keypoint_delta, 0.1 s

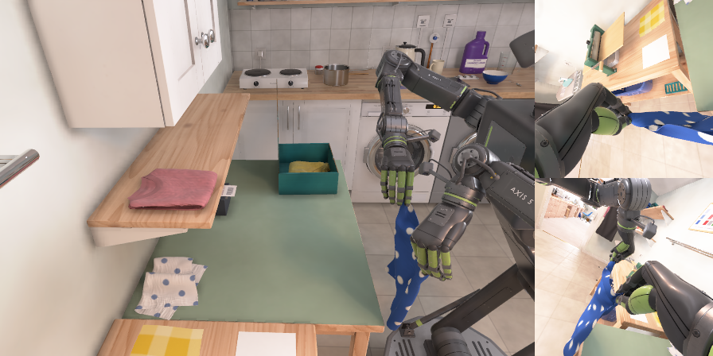R 327 508 733, -3 86 -51, -22 -51 -84, 0, tips 15 40 124, 21 51 126, 4 48 125, -13 46 122, -28 49 109. L 311 526 518, 14 97 -18, 89 -5 45, 0, tips 16 -43 124, 22 -53 127, 5 -43 124, -12 -47 122, -28 -49 110. Base. Camera 1625, -1 51 86, 100 3 0

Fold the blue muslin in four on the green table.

R505512486500500500501500500t506539478i498476488m501491495r500500500l500500500 L505513486500500499500500499t504463478i497526488m500508495r500500500l500499500 B500500500
